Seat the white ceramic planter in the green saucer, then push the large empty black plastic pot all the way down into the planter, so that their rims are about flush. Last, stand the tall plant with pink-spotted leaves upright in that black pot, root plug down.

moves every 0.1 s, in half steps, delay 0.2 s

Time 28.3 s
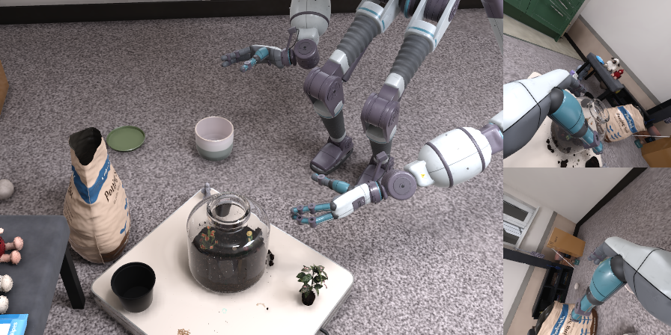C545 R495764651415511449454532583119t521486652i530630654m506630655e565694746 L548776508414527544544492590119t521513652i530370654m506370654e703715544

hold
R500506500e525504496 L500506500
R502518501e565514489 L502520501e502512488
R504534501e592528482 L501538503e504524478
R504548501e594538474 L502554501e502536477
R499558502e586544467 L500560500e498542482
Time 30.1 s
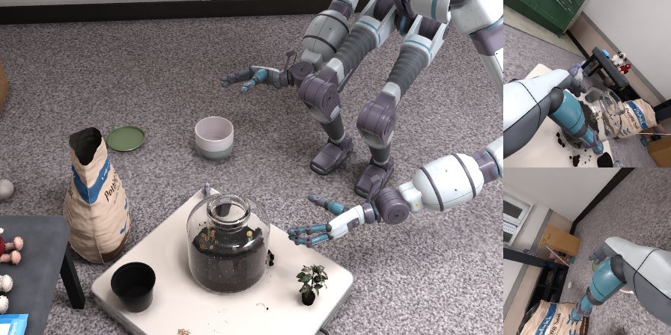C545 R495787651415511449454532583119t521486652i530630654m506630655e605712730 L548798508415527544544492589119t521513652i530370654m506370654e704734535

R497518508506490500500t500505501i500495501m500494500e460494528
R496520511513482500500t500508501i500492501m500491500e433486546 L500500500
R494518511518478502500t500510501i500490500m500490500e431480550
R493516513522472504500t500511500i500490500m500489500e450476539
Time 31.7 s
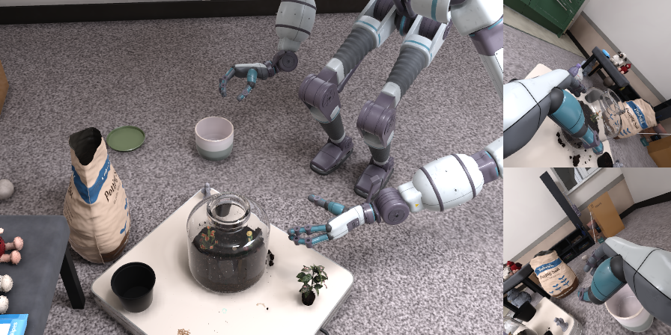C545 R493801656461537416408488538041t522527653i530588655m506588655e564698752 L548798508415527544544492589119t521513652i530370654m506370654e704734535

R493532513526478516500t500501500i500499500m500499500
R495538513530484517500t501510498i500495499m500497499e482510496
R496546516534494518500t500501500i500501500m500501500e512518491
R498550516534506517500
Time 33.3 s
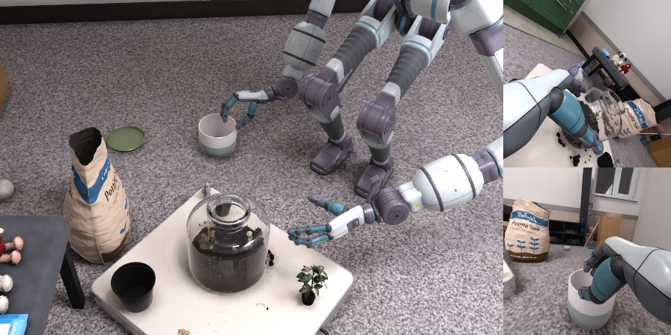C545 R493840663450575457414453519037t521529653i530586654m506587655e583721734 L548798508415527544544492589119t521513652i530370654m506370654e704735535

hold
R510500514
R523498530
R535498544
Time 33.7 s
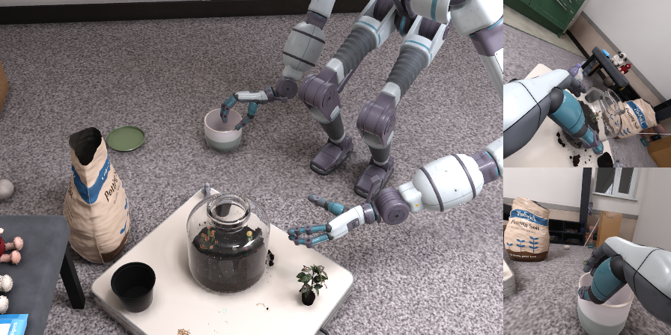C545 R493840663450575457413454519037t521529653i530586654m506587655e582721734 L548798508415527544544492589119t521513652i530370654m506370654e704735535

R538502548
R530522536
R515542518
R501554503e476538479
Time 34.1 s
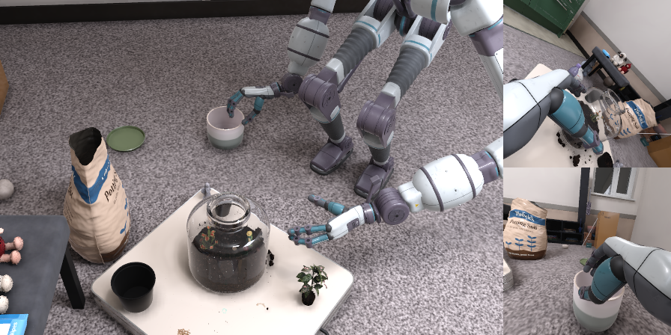C545 R500840672450575457413454519037t521529653i530586654m506587655e584717736 L548798508415527544544492589119t521513652i530370654m506370654e704735535

R500556500t500502500i500499500m500498500
R498548499t500505500i500496500m500495500
R500536500m500495500
R500520500t500504500i500496500m500495500
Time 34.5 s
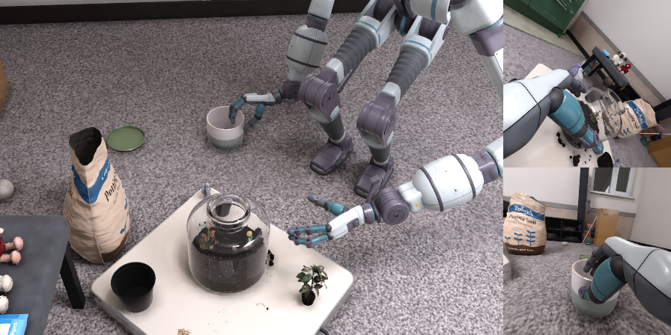C545 R501851673450575456414454519036t521530653i530586654m506586655e580723733 L548798508415527544544492589119t521513652i530370654m506370654e704735535

R500508500t500504500i500496500m500496500
Ri500496500
Ri500499500
R501500503t501511497i500494498m500496498
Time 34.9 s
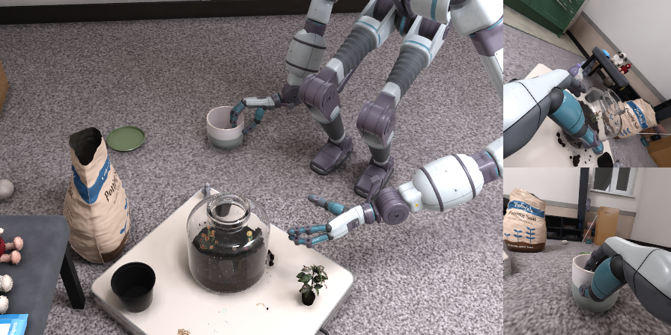C545 R501855673450575457413454519025t521535653i530581654m506580655e578727730 L548798508415527544544492589119t521513652i530370654m506370654e704735535

R507500511t502519494i500489496m500494497
R512502521
R513502528t501514496i500493498m500496499
R510502525t500505499i500497500
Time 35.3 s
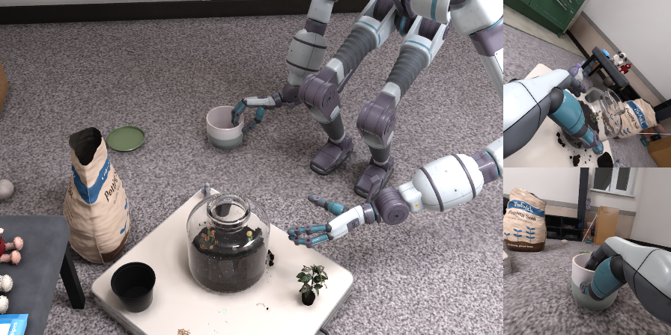C545 R502855675450575457413454519009t523544651i530572652m506575652e579726730 L548798508415527544544492589119t521513652i530370654m506370654e704735535

R507500515t499500500i500499500m500500501
Rt499499501i500499500
Rt498497501i500500501m500501501
Rt498494502i500502501m500502501
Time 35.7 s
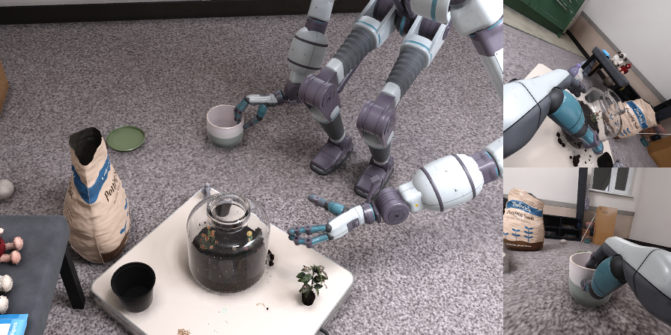C545 R504855679450575457413454519006t523546650i530573653m506573652e579725731 L548798508415527544544492589119t521513652i530370654m506370654e704735535

Rt499497501i500501501m500501501
Rt500504499i500497499m500499500
Rt501513496i500491497m500495498
Rt502521492i500486495m500492497
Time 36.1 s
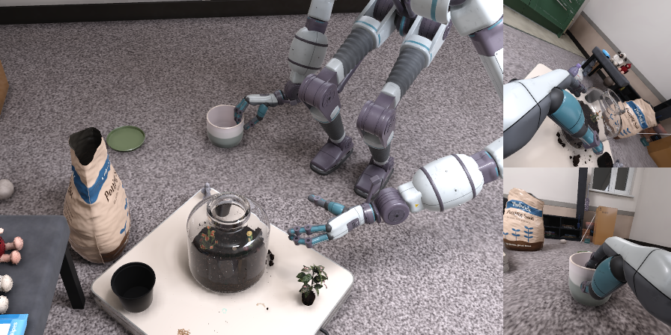C545 R504855679450575457413454519012t521542652i530574654m506575654e579725732 L548798508415527544544492589119t521513652i530370654m506370654e704735535

Rt502517494m500494498
hold
Rt502519493i499485495m500497500
Rt503522490i499483493m500496498
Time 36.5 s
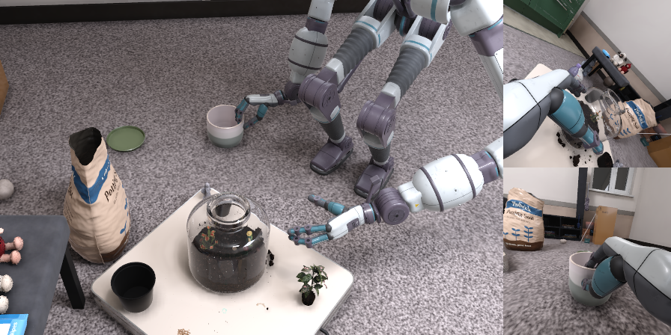C545 R504855679450575457413454519001t522548651i530572653m506568652e579725731 L548798508415527544544492589119t521513652i530370654m506370654e704735535

Rt503525489i499481492m500495498
Rt503527488i499479491m501494497
Rt504529487i499477490m501492497
hold
Rt504529487i501476491m500491497
Rt503527488i503478491m500492496
Rt502520492i505482493m500494497
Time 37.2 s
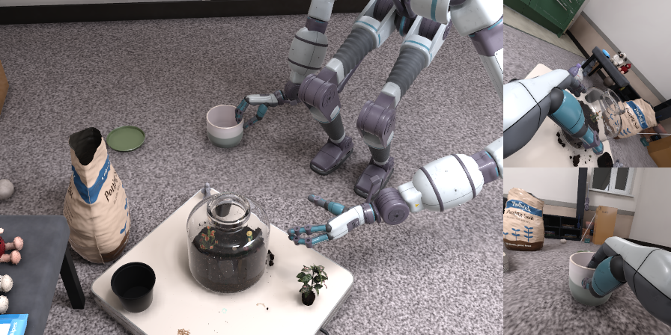C545 R504855679451575457413454519000t522550650i526571653m506567652e579725732 L548798508415527544544492589119t521513652i530370654m506370654e704735535

Rt502519493i505484494m501495498
Rt502521492i503482493
Rt501525490i500480492m501493497
Rt500528487i499478490m500492496
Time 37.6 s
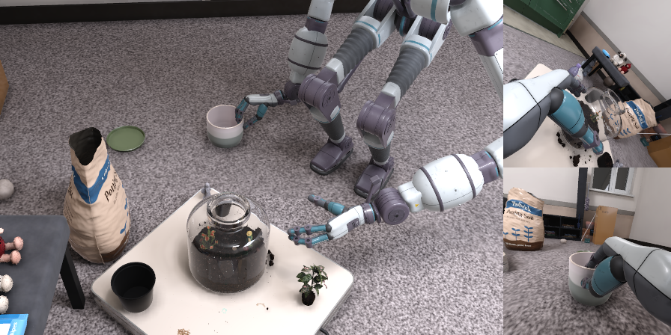C545 R504855679451575457413454519000t524549651i530571654m506567652e579725732 L548798508415527544544492589119t521513652i530370654m506370654e704735535

Rt501529486i500476489m500491495
Rt501531486i500474489m500489495
hold
hold
hold
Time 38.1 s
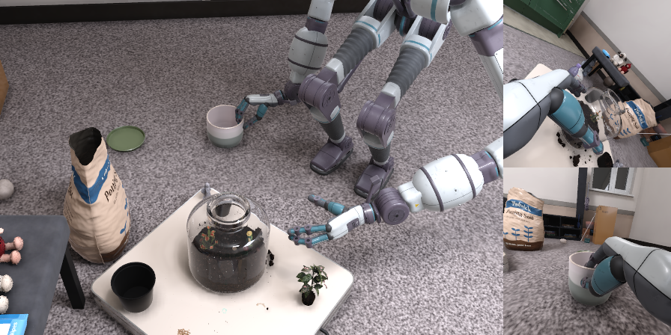C545 R504855679451575457413454519000t524550651i531571655m506566653e579725732 L548798508415527544544492589119t521513652i530370654m506370654e704735535

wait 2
R501486498t499531485
R501472498
R500456500
R501450503
R501450503
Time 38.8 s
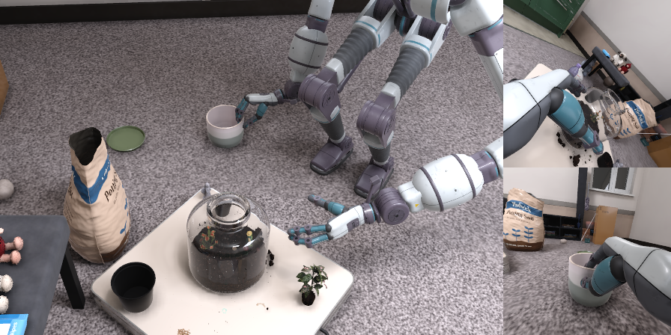C545 R504853678451576457413455519000t524549652i530571655m506566653e580723733 L548798508415527544544492589119t521513652i530370654m506370654e704735535

R501462503
R499478502e497490508
hold
hold
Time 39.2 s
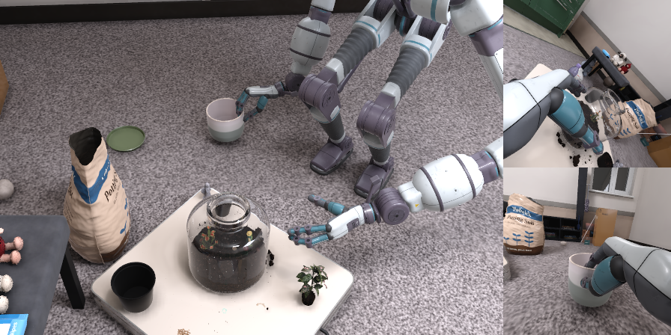C545 R504844679452576457413455519000t524549652i530571655m506566653e583716737 L548798508415527544544492589119t521513652i530370654m506370654e704735535

hold
R485492499501500504500t498531485m501490494
R467488497
R442486496
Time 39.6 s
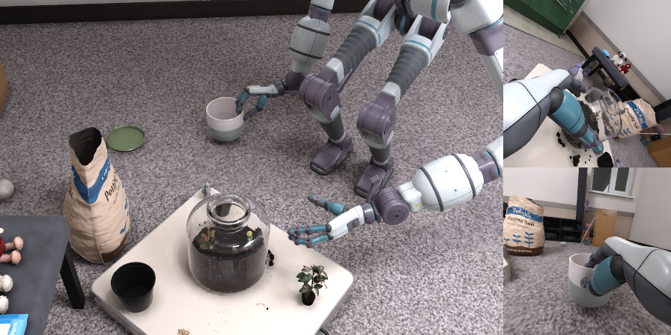C545 R504844679451576457413455519000t524549652i530571655m506566653e582716738 L548798508415527544544492589119t521513652i530370654m506370654e704734535

R427488495500498506500
R408488495
R398486493500498506500
R394484494
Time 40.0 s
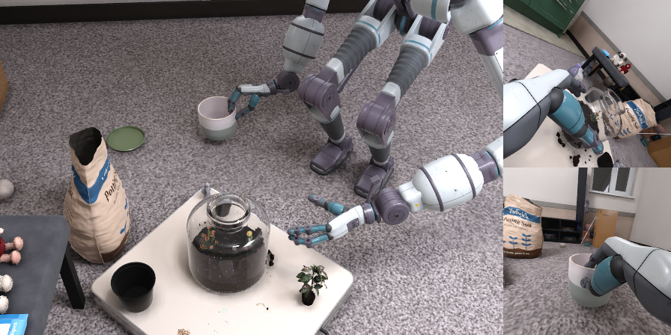C545 R494842678451575456413454519000t524549652i530571655m507566653e577717738 L548798508415527544544492589119t521513652i530370654m506370654e704734535

R391484495500498506500e438514501
R393486496t497531485i499474488
R392484493501498504500
R394484494501498504500
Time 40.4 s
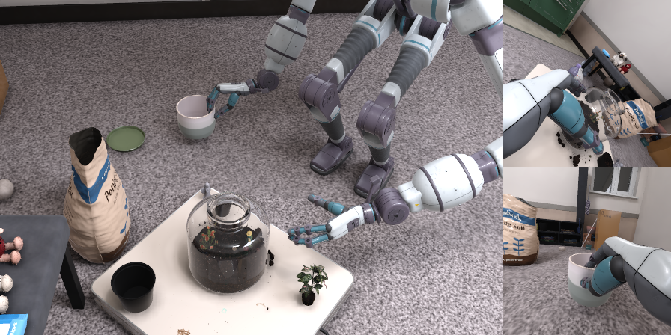C545 R473840676450574455413453518000t524549652i530571655m507566653e566720738 L548798508415527544544492589119t521513652i530370654m506370654e704735535

R394482494i505472487
R395482496
R394480494e438512490
R393478496502500505500t497530486e434508489
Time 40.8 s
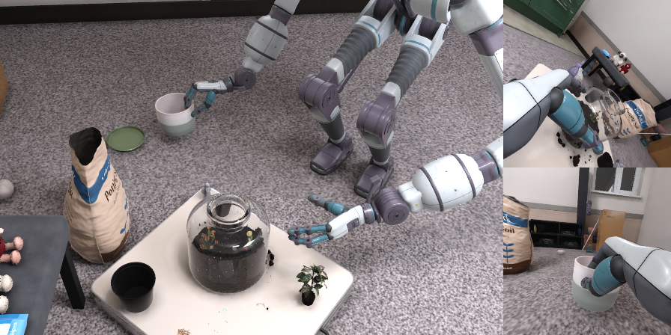C545 R450838675451573454414453517000t523549652i524572654m506564652e553723737 L548798508415527544544492589119t521513652i530370654m506370654e704735535

R394478494e437510486
R398476495
R398474495
R408474495
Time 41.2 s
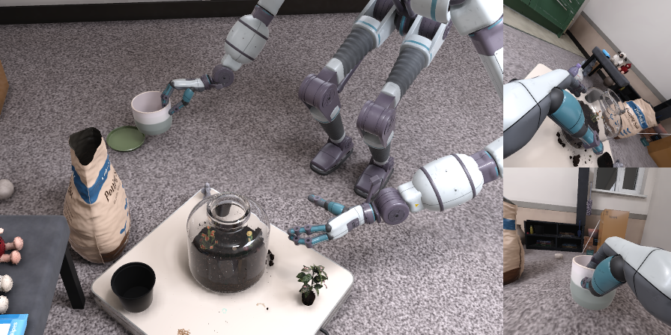C545 R428835674450573453414452517000t523549652i526572654m507564652e540725735 L548798508415527544544492589119t521513652i530370654m506370654e704734535

R424476494t496530485
R448482498
R465484498
R483490500
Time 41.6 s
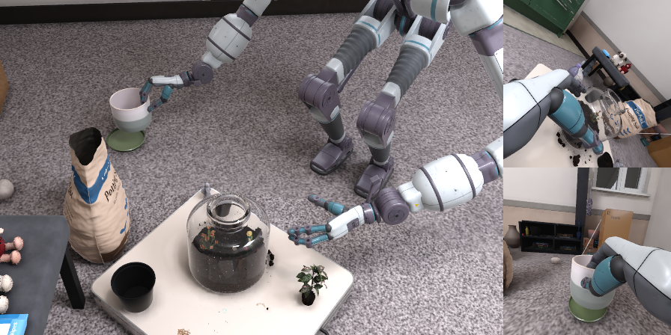C545 R409831672450573453414452517000t523549652i526572654m507565652e528726732 L548798508415527544544492589119t521513652i530370654m506370654e704735535

hold
hold
hold
Rt495530486
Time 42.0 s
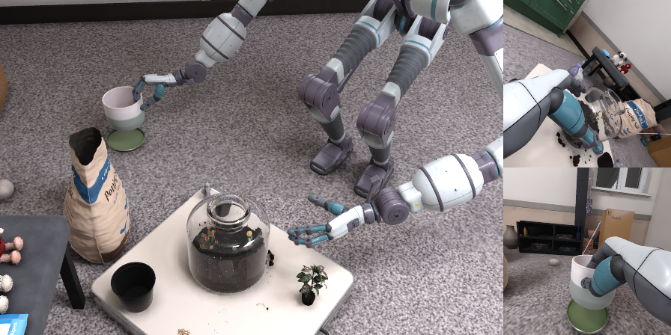C545 R404829672450573454414452517000t523549652i526571654m507564652e526726731 L548798508415527544544492589119t521513652i530370654m506370654e704735535

hold
R502494501501500504500
hold
hold
hold
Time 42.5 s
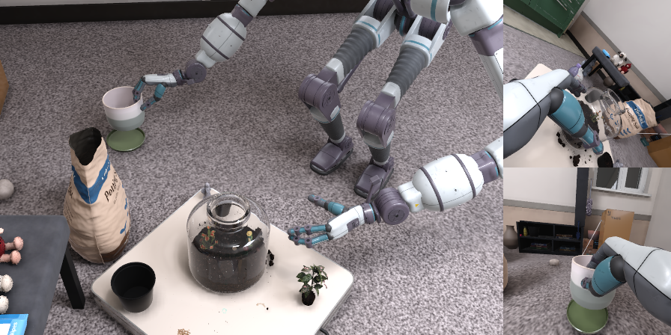C545 R404829672450573454414452517000t523549652i526571654m507564652e526726731 L548798508415527544544492589119t521513652i530370654m506370654e704735535

R497510497502500507500
R493528491503500510500
R491552488502500511500t494530485i502471486
R493564491503500510500
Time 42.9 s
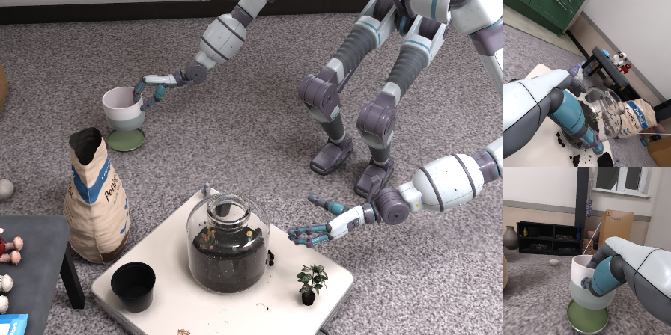C545 R404831672449572454415450517000t523549652i526571654m507564652e525727730 L548798508415527544544492589119t521513652i530370654m506370654e704735535

R498564495504500508500
R499556497i499475488
R502544501i498477490
R501532503
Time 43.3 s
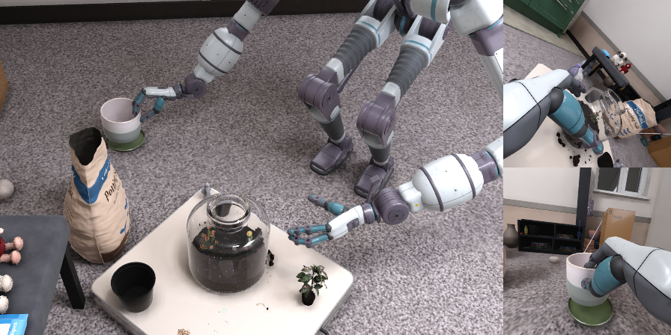C545 R402844670446571455417447516000t521548652i531569654m507567653e520735720 L548798508415527544544492589119t521513652i530370654m506370654e704735535

R501524503
R500522500
R502520501t497530486m500487493
R500520500500500500500t497523491i498483493m500490495
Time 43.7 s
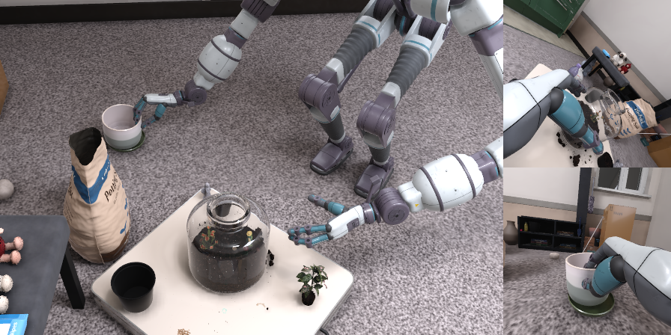C545 R402852670446571455417447516000t520548651i531570654m507567653e517739714 L548798508415527544544492589119t521513652i530370654m506370654e704735535

Rt499508498i499494498m500497499
Rt500499500i500501500m501501500
Rm501502500
R503502499i501500500
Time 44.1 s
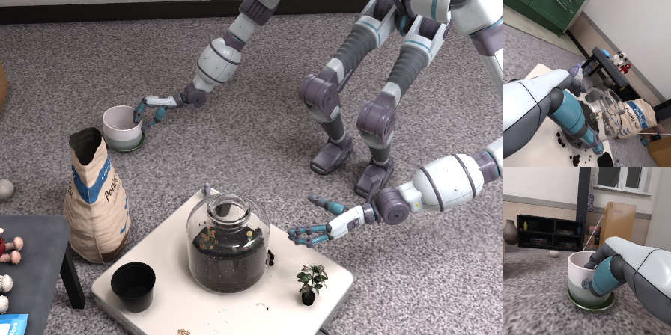C545 R402854670446571454417447516001t521548652i530571655m506567654e515741710 L548798508415527544544492589119t521513652i530370654m506370654e704735535

Rt499499500m500501500
Rt499497500i500501499m500503500
R500502500t499492500i500504498m500508500
Rt500486500i499508498m500511500
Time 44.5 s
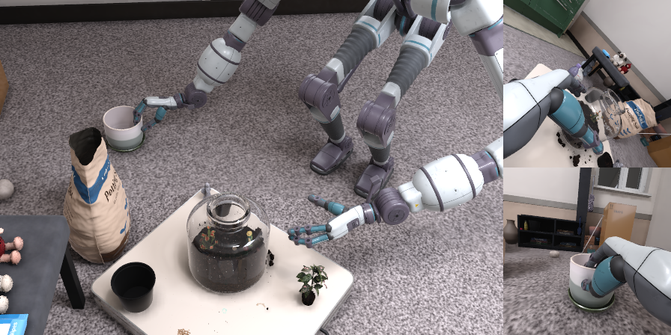C545 R402854670446571455417447516006t521546652i532575656m507569654e515741710 L548798508415527544544492589119t521513652i530370654m506370654e704735535

Rt500488501i499508499m499510501
Rt501494501i498505500
R500490500i499501501 L506494494500498500500
R500474500e508482526 L518486481
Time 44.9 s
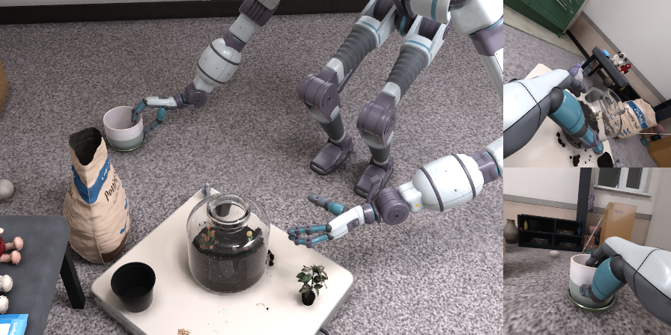C545 R402855670446571455417447516028t521533652i531583654m506580654e515741710 L548798508415527544544492589119t521513652i530370654m506370654e704735535

R500454500e513474541 L532476465500492500500
R500442500i500499500e520468550 L546470449500484500500
R502436494t500497500i500502500m500503500e527470550 L557470442500476500500
R502434482e531474543 L567472431500468500500
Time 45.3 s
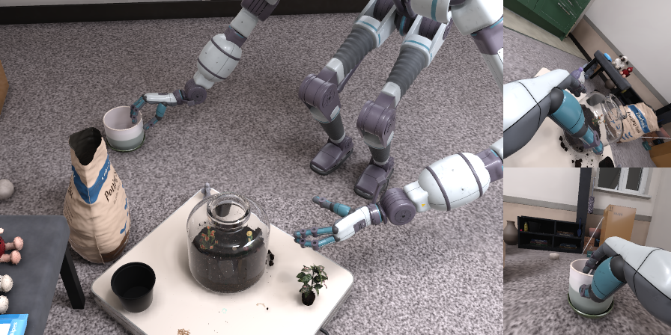C545 R402848670446571455417447516028t521534653i530583655m506582654e517738714 L553795503413527541540492591119t521514652i530370654m506370654e707732535

R509436458498498499500m500503500e533482533 L571478426499462502500
R514442431498494499500 L575484423499460502500
R522448410499490497500 L575488423500460500500
R523456400499484497500 L575492423500460500500
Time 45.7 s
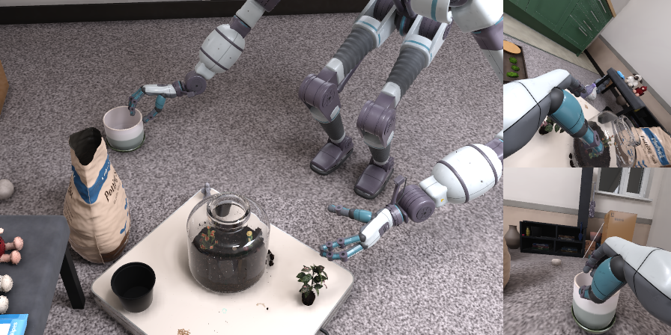C545 R404835664447572454416448515033t521531653i530585655m506585654e523733723 L566789487406527521520492598119t521514652i530370654m506370654e714733551

R528462399499480496500 L574496424500460500500
R530468398499478496500 L572500424500460500500
R533472397500476494500e492498499 L572502424500460500500
R533476395500476494500e485500495 L572504424500460500500
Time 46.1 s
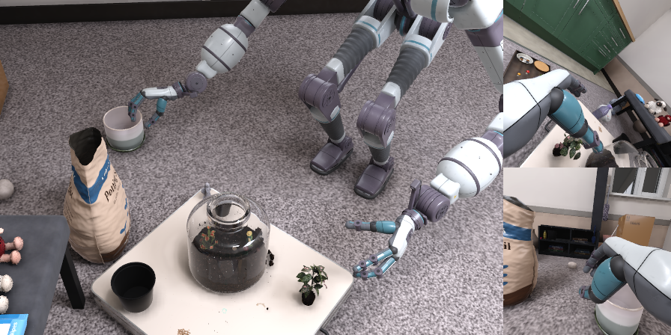C545 R409827644454573449414450505034t521531653i530585655m506585655e528734724 L581788471404527496493492599119t521514652i530370654m506370654e712740572

R535480396500476494500 L565504430500464500500
R538482395500476494500 L557504436500470500500
R536484394500476494500 L544504448500478500500
R538488395500476494500e486518474 L532502463
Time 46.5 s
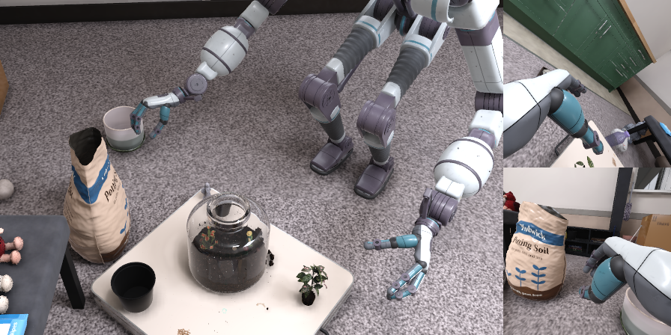C545 R417822622466575443412453491034t521531653i530585655m506585655e528735723 L595788455408527473469492595119t521514652i530370654m506370654e699748588

R538490395500476494500e455502484 L518502479
R538492395502476494500e432490488 L508500488500498500500
R536494394502476494500e419486484
R536496394502476494500e413484475
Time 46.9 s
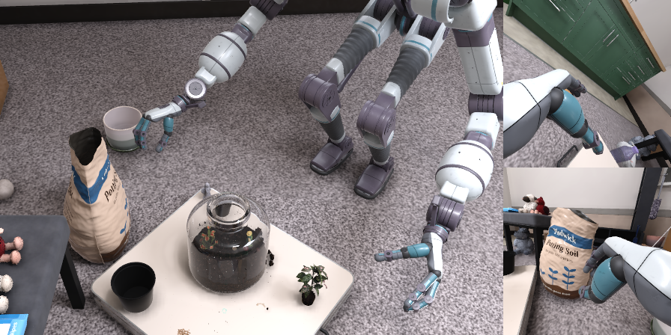C545 R425820600479576439413457476034t521531653i530585655m506585655e525738718 L601788448410527466463492593119t521514652i530370654m506370654e695751589

R534498393501476496500e410486466
R532500393503478497500e412488456
R530502392503478497500
R528500393503476497500
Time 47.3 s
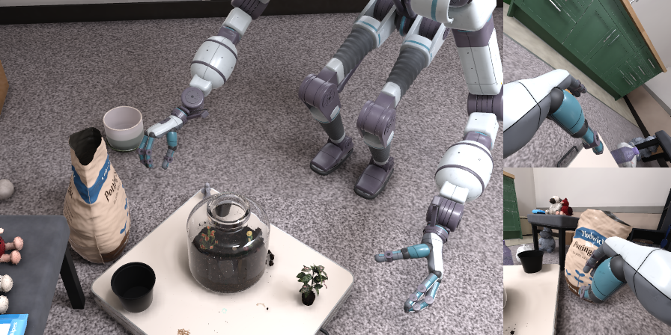C545 R433819578491578438417460462034t521531653i530585655m506585655e508736712 L602788447410527466462492592119t521514652i530370654m506370654e694752589

R524502392503476497500
R521500389503478497500
R515500388503478497500
R513500388501478498500
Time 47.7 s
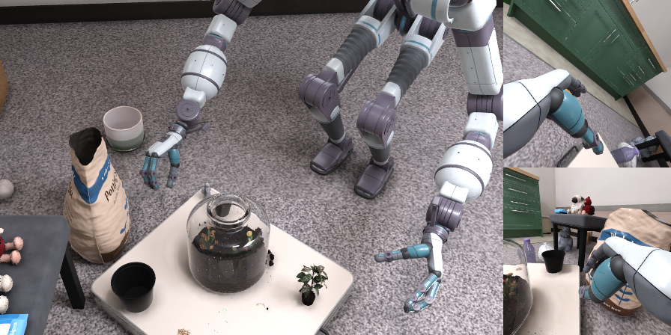C545 R439820556502579439423462448034t521531653i530585655m506585655e492735700 L602788447410527466462492592119t521514652i530370654m506370654e694752589

R506502388501478498500
R503502386503478499500
R494498385503478499500
R492498387503478499500
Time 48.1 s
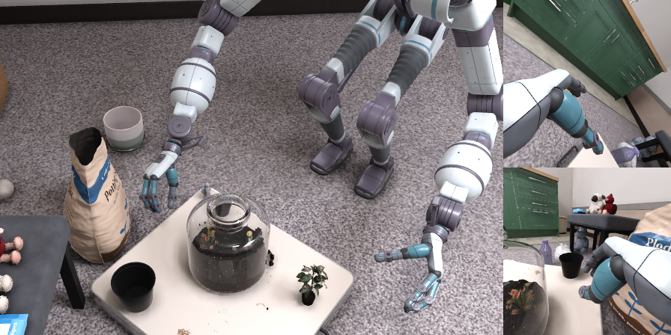C545 R442821532513580441432464437034t521531653i530585655m506585655e480736682 L602788447410527466462492592119t521514652i530370654m506370654e694752589

R488500385503478499500
R479498386502480501500e483502377
R476500394502484501500e492502380
R476502408502490501500e501504390
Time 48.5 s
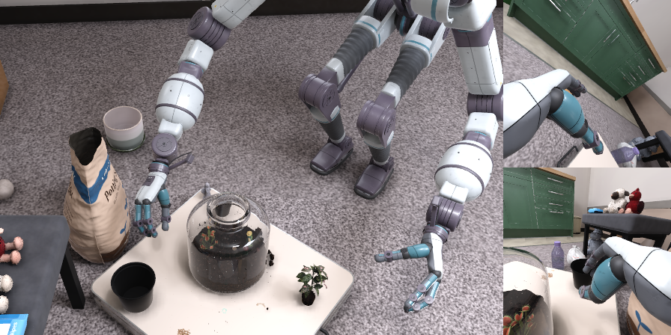C545 R440821509522580445443465426034t521531653i530585655m506585655e472736659 L601788447410527466462492592119t521514652i530370654m506370654e694752589

R478510431502494501500e511506410
R485514454
R491514478
R498508493
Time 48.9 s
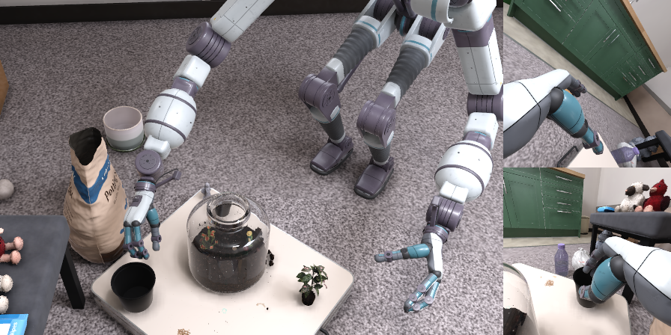C545 R436822492526581447448466422034t521531653i530585655m506585655e473738636 L601788447410527466462492592119t521514652i530370654m506370654e694752589

R498502499
hold
hold
R500500500
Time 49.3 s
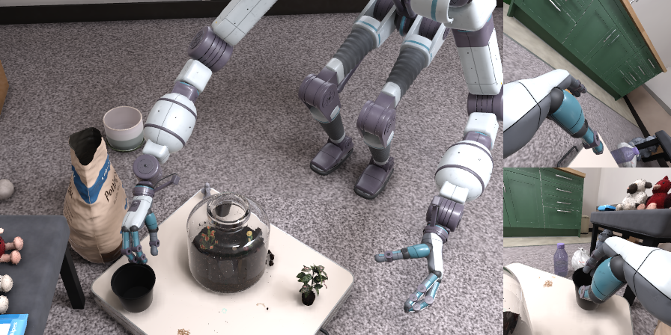C545 R436823490526581447448465422034t521531653i530585655m506585655e475739631 L602788447410527466462492592119t521514652i530370654m506370654e694752589

hold
R498500499
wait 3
R493508495
R485518488
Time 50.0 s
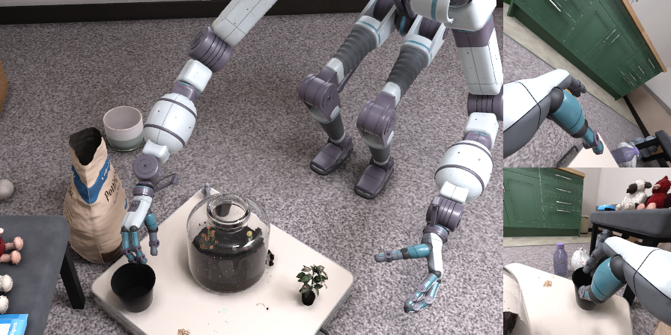C545 R435823490526581447448465422034t521531653i530585655m506585655e475739631 L601788447410527466462492592119t521514652i530370654m506370654e694752589

R486530486
R487538489
R493544495
R499544497t501502500i500498500m500498500 L500500500
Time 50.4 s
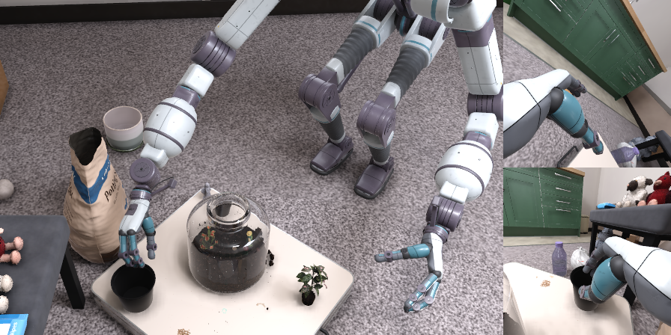C545 R433826488526581447448465422034t521531653i530585655m506585655e478740625 L601788447410527466462492592119t521514652i530370654m506370654e694752589

R502538501t501505500i500495500m500495500
R502528501i500495500
R500516500t500504500i500495500m500495500
Rt500503500i500496500m500496500
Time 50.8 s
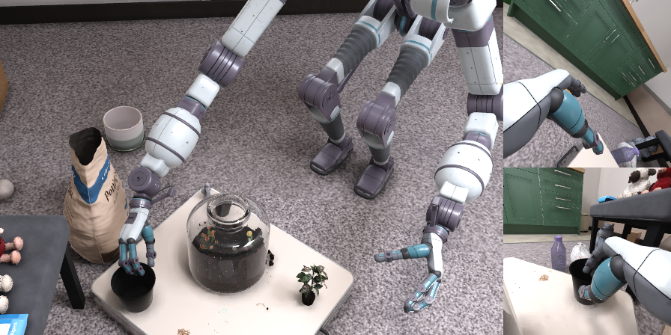C545 R432835487526581447448465422030t521532653i530583655m506583655e484743615 L601788447410527466462492592119t521514652i530370654m506370654e694752589

R498500499t500503500
Rt499500500i500499500m500499500
Rt500502499i500497499m500498499
Rt500501500i500497500m500497500
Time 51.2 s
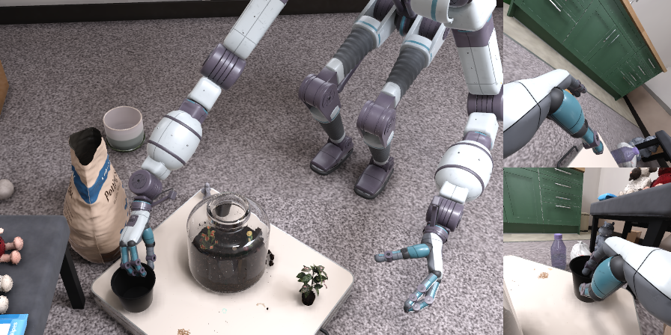C545 R432837487526581447448465422020t522537653i530577655m506578655e486743613 L601788447410527466462492592119t521514652i530370654m506370654e694752589

Rt500504500i500495500m500495500
hold
Rt500503500i500495500m500495500
Rt500503500i500495500m500495500
Rt500503500i500495500m500495500
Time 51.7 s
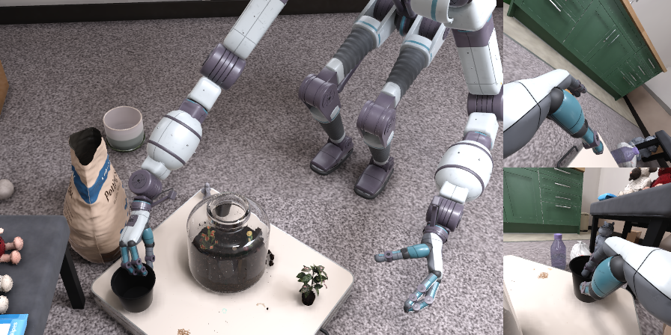C545 R432837487526581447448465422012t522540653i530572655m506573654e486743613 L601788447410527466462492592119t521514652i530370654m506370654e694752589

Rt500503500i500494500m500495500
Rt500504501m500495500
hold
Rt500501499m500500499
